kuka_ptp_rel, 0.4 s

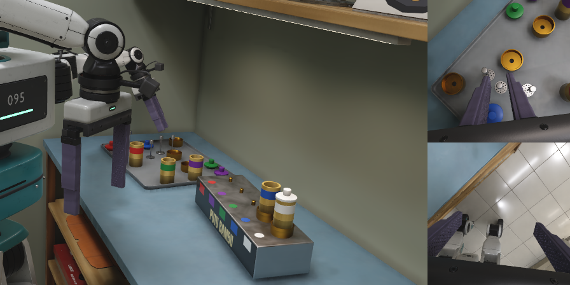R joints 149 19 -135 98 -36 74 -133, 424 -121 260, 0 0 -100, 0 -100 0, 128. L joints 97 127 -89 54 109 -80 -65, 74 815 103, 47 8 -88, 17 -99 0, 29. Torso joints 375. Base. Camera 911 -870 637, -34 89 -29, 92 38 9

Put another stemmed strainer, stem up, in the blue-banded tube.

L: PTP_REL {A1 2.49, A2 -0.19, A3 -3.17, A4 -0.89, A5 -0.26, A6 1.52, A7 -1.23}
